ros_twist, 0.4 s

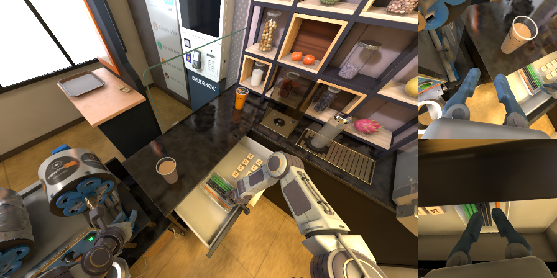R 346 -278 114, 27 0 -96, -34 93 -10, 15. L 459 123 415, 64 -30 -71, -43 -90 0, 24. Base. Camera 221 -44 957, 50 -36 -79, -59 -81 0

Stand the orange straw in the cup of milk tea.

right_twist: {linear: {x: 0.006, y: 0.032, z: -0.060}, angular: {x: 0.22, y: 0.26, z: -0.23}}
right_gripper: {position: 0.015}
left_twist: {linear: {x: 0.000, y: 0.000, z: 0.000}, angular: {x: 0.00, y: 0.00, z: 0.00}}
left_gripper: {position: 0.024}
cmd_vel: {linear: {x: 0.000, y: 0.000}, angular: {z: 0.000}}
